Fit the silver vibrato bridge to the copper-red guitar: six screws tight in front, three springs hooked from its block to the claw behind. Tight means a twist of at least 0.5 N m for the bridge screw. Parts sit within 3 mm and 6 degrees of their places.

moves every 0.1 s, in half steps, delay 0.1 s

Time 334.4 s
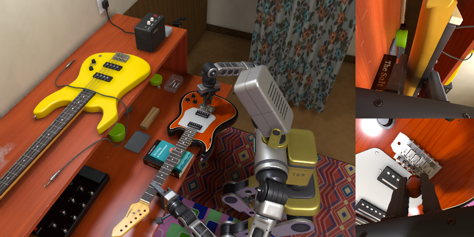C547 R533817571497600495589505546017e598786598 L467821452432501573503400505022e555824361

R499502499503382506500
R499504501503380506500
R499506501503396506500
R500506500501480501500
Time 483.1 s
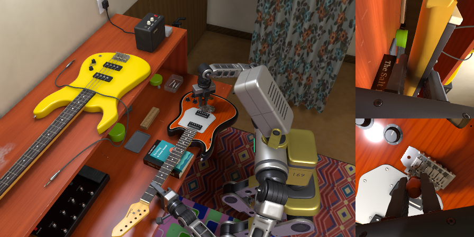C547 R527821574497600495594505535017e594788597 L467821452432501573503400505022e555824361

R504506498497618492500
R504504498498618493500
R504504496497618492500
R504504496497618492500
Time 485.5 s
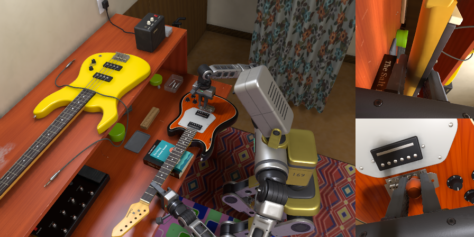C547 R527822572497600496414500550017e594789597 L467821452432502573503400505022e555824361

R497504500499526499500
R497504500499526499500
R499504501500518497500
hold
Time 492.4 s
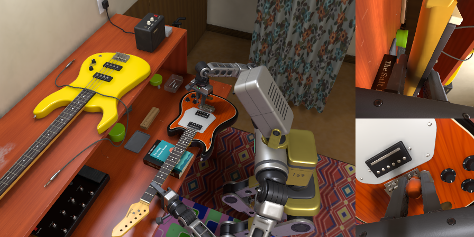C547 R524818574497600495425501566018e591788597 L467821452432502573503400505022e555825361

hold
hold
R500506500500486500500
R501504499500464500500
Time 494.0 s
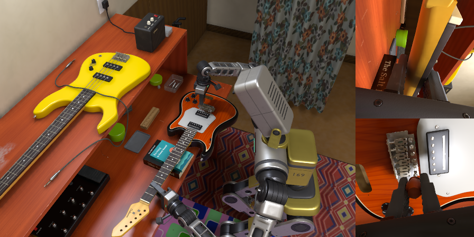C547 R526818574497600495464495407017e593787597 L467821452432501573503400505022e555824361

R499500504503384506500
R497500503503384506500
R496500504503384506500
R494500503503384506500
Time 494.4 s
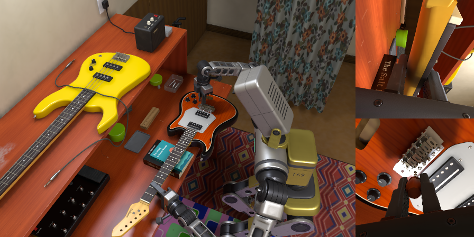C547 R526818575497600495557498418017e593787597 L467821452432501573503400505022e555824361

R496500502503386506500
R496500502503386506500
R494500500503384506500
R493500499503384506500
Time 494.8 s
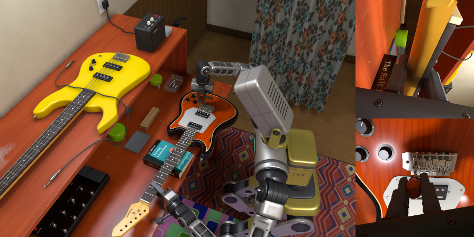C547 R525818576497600495600503491017e592788597 L467821452432501573503400505022e555824361

R494502497504384504500
R497500497503384506500
R497500497503384506500
R498500496503384506500
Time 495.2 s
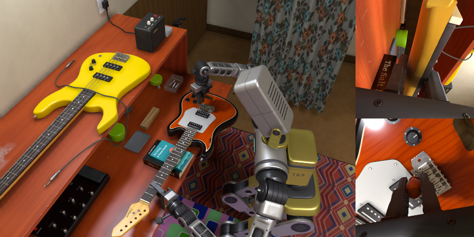C547 R524818575497600495571505571017e590789597 L467821452432501573503400505022e555824361

R497504494503384506500
R497506494503402506500
R499508499500484500500
R500506503498570496500
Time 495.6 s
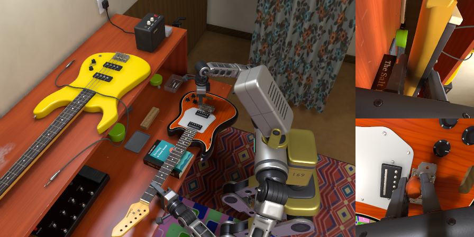C547 R524818574497600495496505600017e590790597 L467821452432501573503400505022e555824361

R502506504497612494500
R502506504497622494500
R504506504497624492500
R506506503497626492500
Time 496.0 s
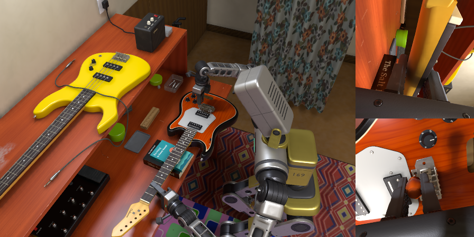C547 R524819575497600495558506582017e591789597 L467821452432501573503400505022e555824361

R504506501498626493500
R506506500498624493500
R504506498497624492500
R506506497495624493500
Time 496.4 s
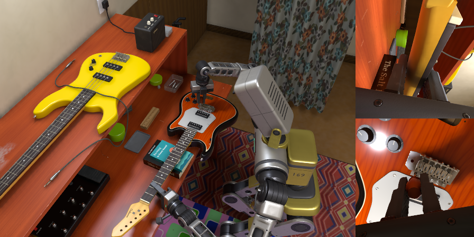C547 R525819576497600495599504516017e592788597 L467821452432501573503400505022e555824361

R504506496498624493500
R504504496498624493500
R503506494495624493500
R501504493497626492500
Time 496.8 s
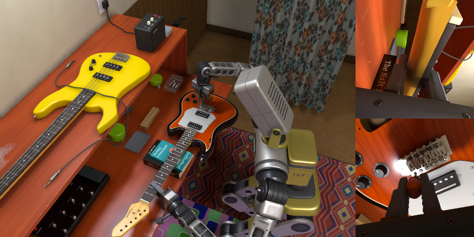C547 R526819575497600495567499426017e593787597 L467821452432502573503400505022e555824361

R500504494497626492500
R498504493497624494500
R497504494498624493500
R496504496498624493500
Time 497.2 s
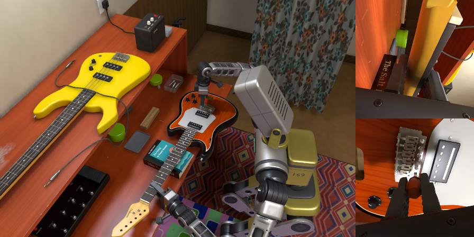C547 R527819574497600495483495402017e593787597 L467821452432502573503400505022e555824361

R496504496498624493500
R494504497498624493500
R494504497498626493500
R493504499498626493500
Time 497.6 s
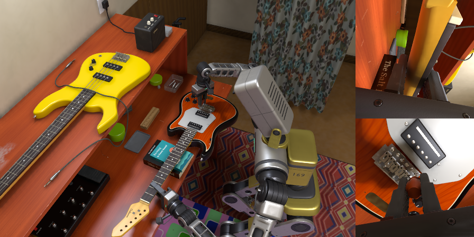C547 R526819573497600495413495451017e592788597 L467821452432502573503400505022e555824361

R494504500498624493500
R494504503495624493500
R494504503497624492500
R496504504498616493500
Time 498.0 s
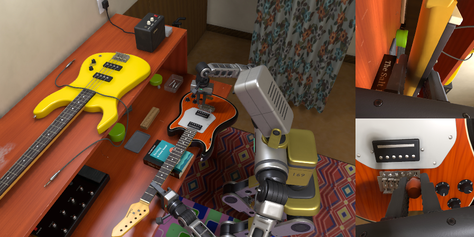C547 R525819573497600495407499538017e591789597 L467821452432502573503400505022e555824361

R497504503498576496500
R499504501500532497500
hold
hold
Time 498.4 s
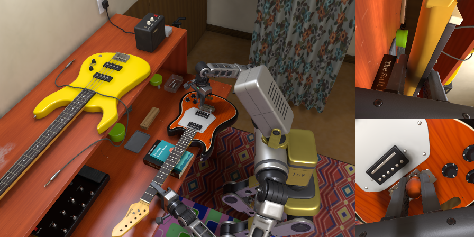C547 R524819574497600495440502580017e590790597 L467821452432502573503400505022e555824361

R503500500501454501500
R504496498503404503500
R504496498504384504500
R504498498503382506500
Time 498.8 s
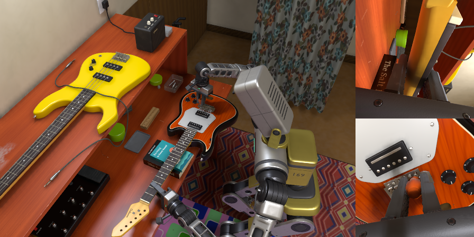C547 R525819574497600495423501564017e590790597 L467821452432501573503400505022e555824361

R504500501503382506500
R503500500503382506500
R501500501503382506500
R503500503503380506500
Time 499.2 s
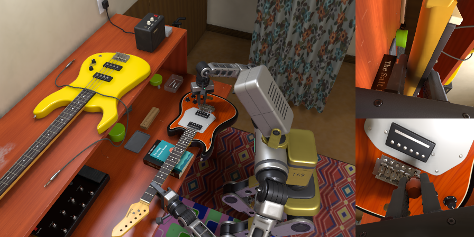C547 R526818573498600496405496470017e591789597 L467821452432501573503400505022e555824361

R503500503503380506500
R502500504502382507500
R502500504502382507500
R500500506503382506500
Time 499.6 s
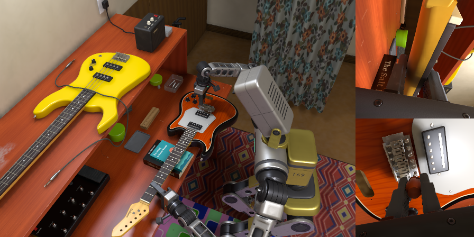C547 R526818574497600495465495407017e592788597 L467821452432501573503400505022e555824361

R499502504503382506500
R497502503503382506500
R497500503503380506500
R497500503503380506500
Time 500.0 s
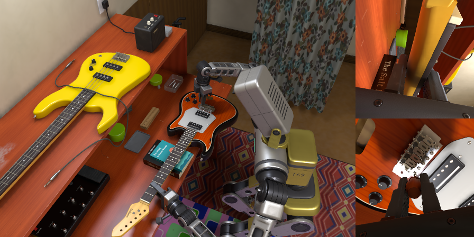C547 R526818575497600495551497414017e593788597 L467821452432501573503400505022e555824361

R496500502503382506500
R496500502503382506500
R494500500503380506500
R494500500503380506500
